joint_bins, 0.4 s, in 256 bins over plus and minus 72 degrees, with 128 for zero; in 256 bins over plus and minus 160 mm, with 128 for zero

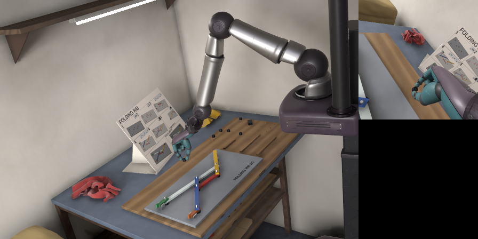R joints -3 61 7 98 0 -16 -9, 595 105 849, 0 1 -100, 97 23 0, 3, tips 15 33 125, 16 59 126, 6 43 69, -10 41 62, -21 39 56. Torso joints 797. Base. Camera -252 1378 1661, 50 -77 -38, -86 -47 -18

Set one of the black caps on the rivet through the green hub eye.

93 130 112 122 156 133 132 1 128 128 128 128 128 128 128 128 128 128 128 128 128 128 128 128 128 128 128
